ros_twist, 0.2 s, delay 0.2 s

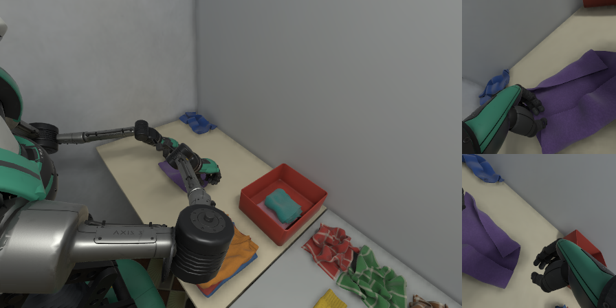R 508 -39 88, 3 1 -100, 100 8 3, 12, tips 15 33 124, 21 60 125, 4 61 125, -13 61 121, -27 63 110. L 503 208 20, 1 0 -100, -100 -1 -1, 12, tips 15 -34 125, 21 -60 125, 4 -61 125, -12 -61 121, -28 -63 110. Base. Camera 166 -516 707, 54 55 -63, 76 -65 8

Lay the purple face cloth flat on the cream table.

right_twist: {linear: {x: 0.000, y: 0.000, z: 0.000}, angular: {x: 0.00, y: 0.00, z: 0.00}}
right_gripper: {position: 0.013}
right_thumb: {thumb_x: 0.000, thumb_y: 0.000, thumb_z: 0.000}
right_index: {index_x: 0.000, index_y: 0.000, index_z: 0.000}
right_middle: {middle_x: 0.000, middle_y: 0.000, middle_z: 0.000}
right_ring: {ring_x: 0.000, ring_y: 0.000, ring_z: 0.000}
right_little: {little_x: 0.000, little_y: 0.000, little_z: 0.000}
left_twist: {linear: {x: -0.003, y: 0.001, z: -0.001}, angular: {x: 0.00, y: 0.00, z: 0.00}}
left_gripper: {position: 0.018}
left_thumb: {thumb_x: 0.003, thumb_y: 0.016, thumb_z: -0.001}
left_index: {index_x: 0.000, index_y: -0.013, index_z: -0.002}
left_middle: {middle_x: 0.000, middle_y: -0.013, middle_z: -0.003}
left_ring: {ring_x: 0.000, ring_y: -0.017, ring_z: 0.000}
left_little: {little_x: 0.000, little_y: -0.010, little_z: 0.000}
cmd_vel: {linear: {x: 0.000, y: 0.000}, angular: {z: 0.00}}
